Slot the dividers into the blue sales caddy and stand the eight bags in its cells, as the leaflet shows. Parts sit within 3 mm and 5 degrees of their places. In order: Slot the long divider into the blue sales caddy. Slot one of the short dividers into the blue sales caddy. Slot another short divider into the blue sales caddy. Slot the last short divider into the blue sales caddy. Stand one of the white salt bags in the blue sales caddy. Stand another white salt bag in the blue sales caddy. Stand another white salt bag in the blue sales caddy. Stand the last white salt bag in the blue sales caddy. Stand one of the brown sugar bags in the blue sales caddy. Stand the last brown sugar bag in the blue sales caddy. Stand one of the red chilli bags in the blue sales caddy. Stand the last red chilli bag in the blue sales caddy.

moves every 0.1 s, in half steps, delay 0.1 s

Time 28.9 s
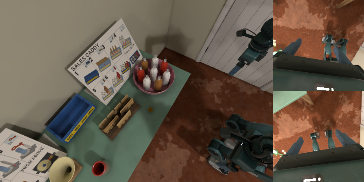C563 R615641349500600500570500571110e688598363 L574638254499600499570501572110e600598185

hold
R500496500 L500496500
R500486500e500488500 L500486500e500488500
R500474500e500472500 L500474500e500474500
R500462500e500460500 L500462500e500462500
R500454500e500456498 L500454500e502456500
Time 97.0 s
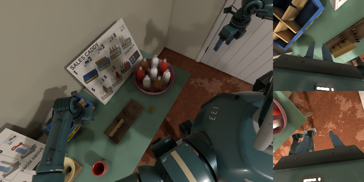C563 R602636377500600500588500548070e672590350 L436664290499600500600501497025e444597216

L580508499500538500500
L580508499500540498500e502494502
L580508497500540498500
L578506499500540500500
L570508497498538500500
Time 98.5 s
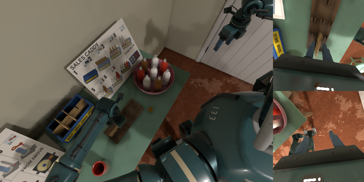C563 R602636377500600500588500548070e672590350 L467670289500600500580500441025e443597221

L500546500500500500495
L500540500
L500526500
hold
L500502500
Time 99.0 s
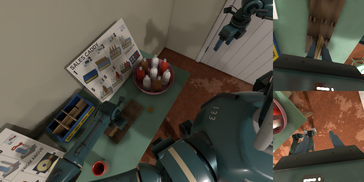C563 R602636377500600500588500548070e672590350 L467678289500600500580500441020e442598223

L500500500
L500500500500500500480
hold
hold
hold
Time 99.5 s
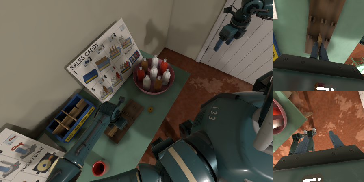C563 R602636377500600500588500548070e672590350 L467678289500600500580500441005e442598223

hold
hold
hold
hold
L500480500
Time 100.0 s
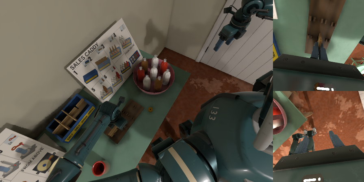C563 R602636377500600500588500548070e672590350 L467678289500600500580500441004e442598223

L500456500
L500428498500494500500
L498412498500486500500e507482483
L496422501500476500500
L489446504500468500500
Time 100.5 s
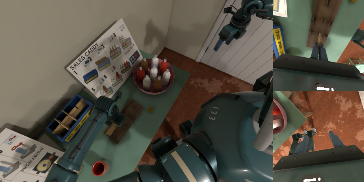C563 R603636377500600500588500548070e672590350 L466660289500600501586500449004e443595219

L476472510498464500500
L461488515498462500500
L449498521500462500500
L443500522500462500500
L439500523502464500500
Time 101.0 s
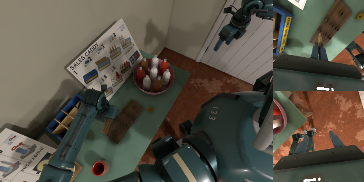C563 R602636377500600500588500548070e672590350 L455657293501600500598499481004e443594220

L438500525502464502500
L438500525500462502500
L440498525500462500500
L440498525500462500500e497486526
L438500525500464500500
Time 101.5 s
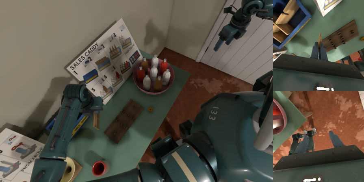C563 R602636377500600500588500548070e672590350 L439657299501600500599500515004e442592226

L438498525502464500500
L441500523502462500500
L439500523500462502500
L438500525500464500500
L440500525500464500500
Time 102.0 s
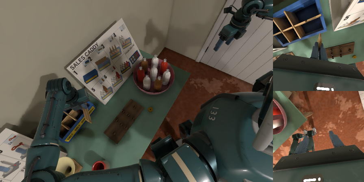C563 R602636377500600500588500548070e672590350 L423657306500600500588500547004e441591234

L441500523500462500500
L441498523500462500500
L441498523502464502500
L447500522502464502500
L456500518500464500500e504496542
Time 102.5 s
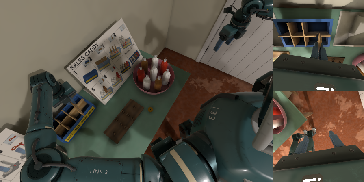C563 R602636377500600500588500548070e672590350 L407657311500600500567500574004e441591246

L469500512500470500500
L480500508500480500500
L491500504500490500500
hold
hold
